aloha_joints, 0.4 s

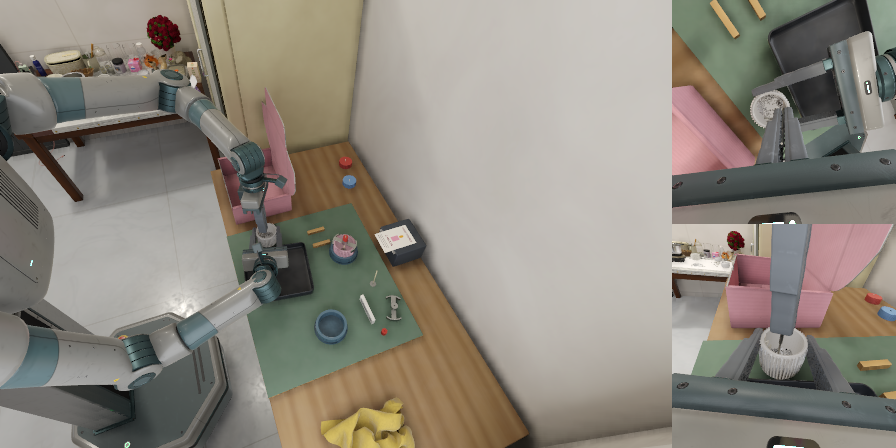R joints 12 -6 -12 85 -118 68 -73, 578 123 52, 23 91 -34, 97 -24 0, 65. L joints 67 33 -85 103 71 -78 44, 568 105 103, 1 -15 -99, -43 -90 13, 3. Torso joints 825. Base. Camera 488 -554 989, 27 54 -80, 92 -38 6
[1.162, 0.579, -1.487, 1.797, 1.246, -1.367, 0.772, 0.03, 0.204, -0.102, -0.215, 1.483, -2.064, 1.182, -1.271, 0.51, 0.825, 0.000, 0.000, 0.000]

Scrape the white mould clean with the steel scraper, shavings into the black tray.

[1.152, 0.580, -1.483, 1.789, 1.260, -1.352, 0.755, 0.00, 0.208, -0.107, -0.225, 1.468, -2.079, 1.181, -1.270, 0.43, 0.824, 0.000, 0.000, 0.000]
